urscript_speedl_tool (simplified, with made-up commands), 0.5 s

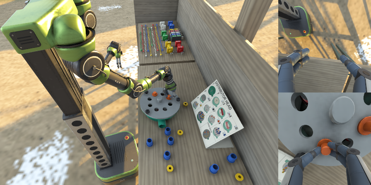R 184 942 850, -2 100 4, -72 -4 69, 15, tips 0 -16 144, 12 16 146, -12 17 146. L -248 851 1218, 0 100 -1, -5 0 100, 79, tips 0 49 145, 12 -47 147, -12 -48 147. Base. Camera 1888, -5 72 69, 100 7 0

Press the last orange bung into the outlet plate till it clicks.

right: speedl(in_tool([0.001, -0.001, 0.021, 0.00, 0.00, 0.00]), a=5)
right: rq_move(255)
right: set_thumb([0.000, 0.020, -0.017])
right: set_index([0.000, -0.016, -0.012])
right: set_middle([0.000, -0.015, -0.012])
left: speedl(in_tool([0.001, -0.001, -0.001, 0.00, 0.00, 0.00]), a=5)
left: rq_move(94)
left: set_thumb([0.000, 0.000, 0.000])
left: set_index([0.000, 0.000, 0.000])
left: set_middle([0.000, 0.000, 0.000])
set_base([0.000, 0.000, 0.000])
